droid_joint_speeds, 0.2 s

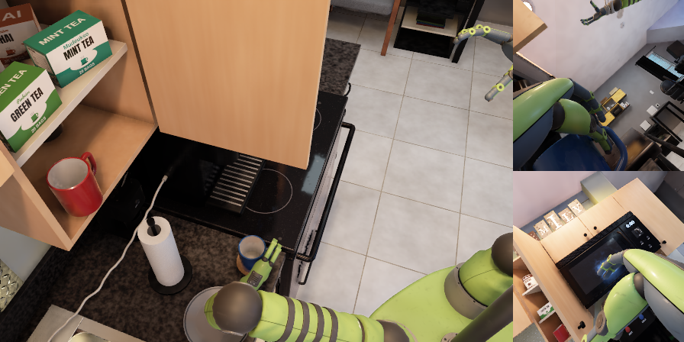R joints -53 -36 -9 114 2 14 45, 339 -110 740, 20 98 -7, 89 -15 43, 118, tips 15 -28 141, 23 110 144, 6 110 144. L joints 46 38 1 124 -108 -90 -7, 483 285 88, 58 -71 -39, -3 47 -88, 32, tips 15 -17 147, 23 -64 144, 6 -64 144. Torso joints 595. Camera -51 650 1308, 54 -31 -78, -51 -86 -1

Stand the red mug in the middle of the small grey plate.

[0.00, 0.00, 0.00, 0.00, 0.00, 0.00, 0.00, 0.00, 0.000, 0.000, 0.000, 0.000, 0.000, 0.000, 0.000, 0.000, 0.000, 0.12, -0.21, -0.08, 0.12, -0.08, -0.08, 0.05, 0.72, 0.000, 0.000, 0.000, 0.000, 0.000, 0.000, 0.000, 0.000, 0.000, 0.000]
